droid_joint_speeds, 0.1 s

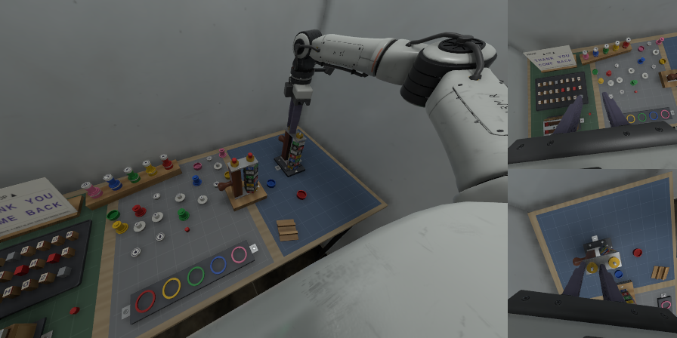R joints 101 44 -106 57 -78 87 125, 581 -399 985, 0 0 -100, -92 39 0, 34. L joints 126 73 -97 121 -83 93 48, 429 320 1135, 38 0 -93, 0 -100 0, 49. Torso joints 391. Base. Head -25 48. Camera 141 -33 1358, 61 -28 -74, -42 -91 0

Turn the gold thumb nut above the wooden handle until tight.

[-0.08, 0.03, 0.14, 0.00, -0.09, 0.04, -2.29, 0.73, 0.00, 0.00, 0.00, 0.00, 0.00, 0.00, 0.00, 0.62, 0.000, 0.000, 0.000, 0.00, 0.00, 0.00]
